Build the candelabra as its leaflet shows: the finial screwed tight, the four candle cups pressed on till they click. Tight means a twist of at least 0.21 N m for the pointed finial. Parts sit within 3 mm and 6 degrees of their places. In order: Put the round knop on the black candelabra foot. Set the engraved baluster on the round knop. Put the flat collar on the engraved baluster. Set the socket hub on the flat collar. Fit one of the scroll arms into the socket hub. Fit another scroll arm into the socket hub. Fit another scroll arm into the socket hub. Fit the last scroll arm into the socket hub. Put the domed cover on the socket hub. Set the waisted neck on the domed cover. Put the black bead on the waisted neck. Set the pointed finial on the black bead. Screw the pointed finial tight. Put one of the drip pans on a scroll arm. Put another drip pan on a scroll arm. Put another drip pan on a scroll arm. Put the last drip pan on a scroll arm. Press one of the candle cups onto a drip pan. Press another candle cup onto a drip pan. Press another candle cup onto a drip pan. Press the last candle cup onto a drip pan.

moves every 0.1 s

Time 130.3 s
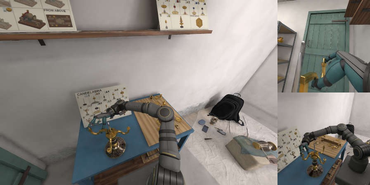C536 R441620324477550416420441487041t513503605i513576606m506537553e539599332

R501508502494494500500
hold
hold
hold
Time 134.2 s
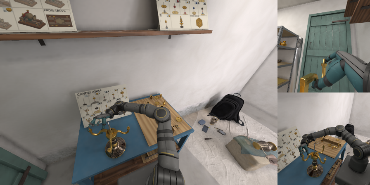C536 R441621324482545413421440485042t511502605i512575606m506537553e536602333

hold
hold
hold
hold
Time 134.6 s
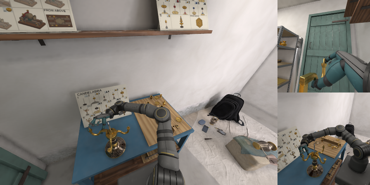C536 R441621324482545413421440485042t513502605i512575606m506537553e536602333

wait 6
R501501500
R501502500
R502504500
R501505500
R501505500
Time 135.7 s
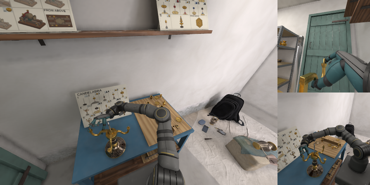C536 R441622324482545413421440486042t513502605i512575606m506537553e536603333

R500505500
hold
R501502500
R501501500
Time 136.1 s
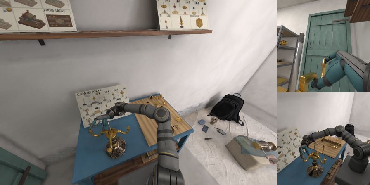C536 R441624324482545413421440485042t513502605i512575606m506537553e536603333

hold
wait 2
R500500500
R500503500
R500505500
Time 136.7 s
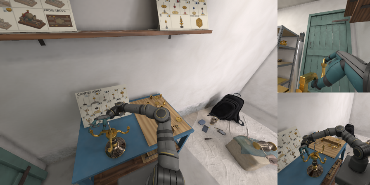C536 R441624324482545413421440485042t513502605i512575606m506537553e536603333

R500507500
R500507500
R500507500
R501507500
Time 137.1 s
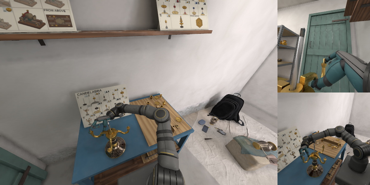C536 R441626324482545413421440485042t513502605i512575606m506537553e535605334

R501507500
R501506500
Rt500525498
hold
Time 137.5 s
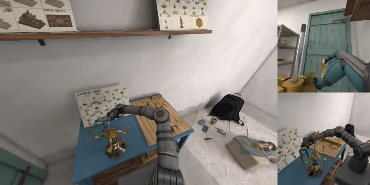C536 R441628324482545413421440485042t513502605i512575606m506537553e535605334

hold
R500500500t500519500i501483500
Rt500506500i500494500
Rt500499500i500501500
Rt500499500
Rt500498500i500501500
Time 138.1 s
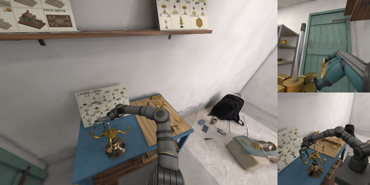C536 R441629324482546413421441485045t513500604i512577606m506537553e535606334

Rt500498500i500502500
Rt500495500i500505500m500500501
Ri501506500m500499505
Rm500500506
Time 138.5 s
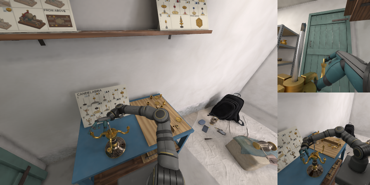C536 R441629324482545413421440485052t513495605i512583606m506537554e535606334

Rm500500506
R501499502m500500505
R503492510m500500504
R506485520
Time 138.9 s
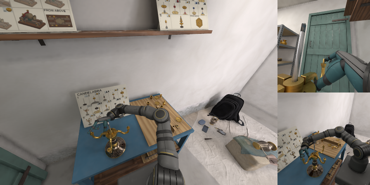C536 R441628325482545413421440486053t513495605i513584605m506537561e535606334

R508476527
R508473528
R506478520
R504487511
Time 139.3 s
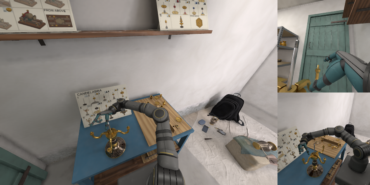C536 R444621333482546413421440485053t513495605i513584605m506537562e534604334

hold
hold
hold
hold
Re498495499
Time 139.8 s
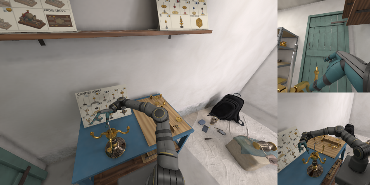C536 R444620334482545413421440485053t513495605i513584605m506537562e533603334

Re492484497
Re486473494
Re480466491
R500499500500500500500e476465488
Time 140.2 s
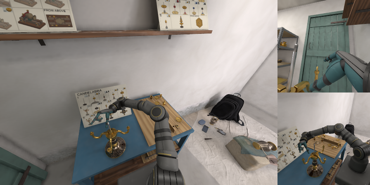C536 R444620333482545413421440485053t513495605i513584605m506537562e530597332

Re473466486
Re471470485
Re470474485
Re469478484
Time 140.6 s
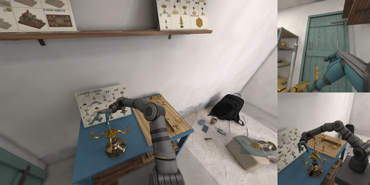C536 R444620333482545413421440486053t513495605i513584605m506537562e522587328

Re468481484
Re467485483
Re468488483
Re474493487
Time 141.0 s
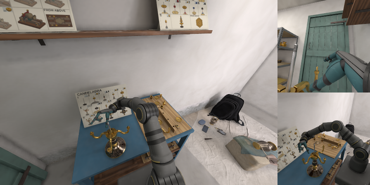C536 R444620334482545413421440486053t513495605i513584605m506537562e513582323

hold
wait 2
R501500501
hold
hold
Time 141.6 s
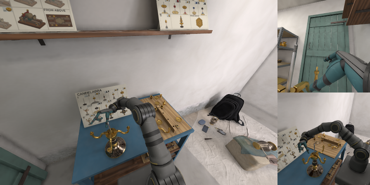C536 R444620334482545413421440485053t513495605i513584605m506537562e509581321

R508497505501507499500t500503500i500498500
R516495510503514499500t500509500i500492500
R523493515504520498500t499512500i499490500
R526492517504522498500t499511500i499490500
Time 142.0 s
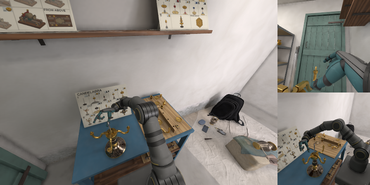C536 R447619336473547416419441493042t513502605i513577606m506537562e512577319

R527493518504523497500t500511500i500490500
R526492518504523497500t500511500i500490500
R526492517504523497500t500504500i500494500
R526492517504523497500t500505499i500496499
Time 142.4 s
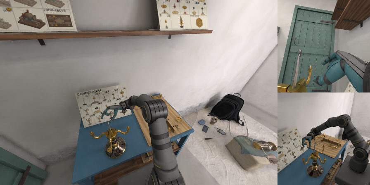C536 R454617342455552427418444510025t513514605i513566606m506537562e519568313

R526493517503523496500t500498500i500497500
R526493517503523496500t500502500
R525493517503523496500t501507499i501491499m500500499
R525492517503523496500t500502500i500499500m499500500
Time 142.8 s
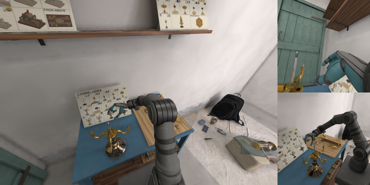C536 R461615347441556442421446528021t513515604i513562606m506537562e524562306

R525492517502523496500t500501500
R525492516502523496500m500500501
R525492516501523495500
R523493515501522495500
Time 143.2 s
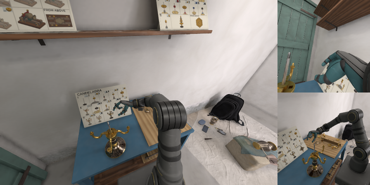C536 R469612353431560459428449546020t513516604i513562606m505537562e527557298

R517495512501516496500
R510497507501510498500
hold
hold
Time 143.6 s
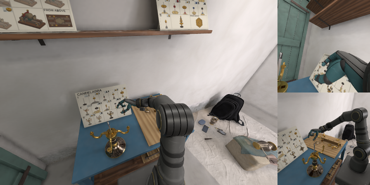C536 R473611356428562469433450556021t513516605i513562606m505537562e528555293

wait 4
R500500501
hold
hold
R500500501
hold
hold
B500504500
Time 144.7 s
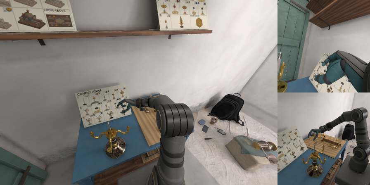C536 R473611356428562470433450556021t513516605i513562606m505537562e528555293

B500516500
B501533500
B501547500
B501554500
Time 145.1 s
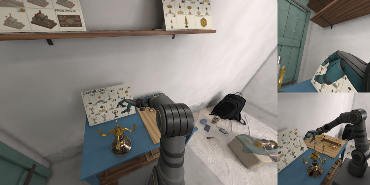C536 R466612354428562470433450556021t513516605i513562606m505537562e523556291

B501553500
B501546500
R501500501 B501532500
hold
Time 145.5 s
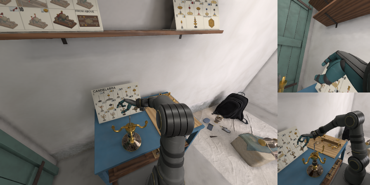C537 R469613357428563470433451556021t513516605i513562606m505537562e525557293

hold
hold
hold
hold
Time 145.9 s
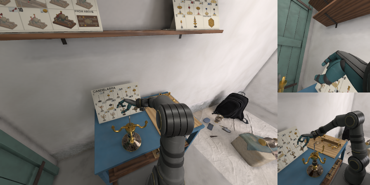C537 R469613357428562470433450556021t513516605i513562606m505537562e524557293

hold
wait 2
Re495500500
hold
Re490500500
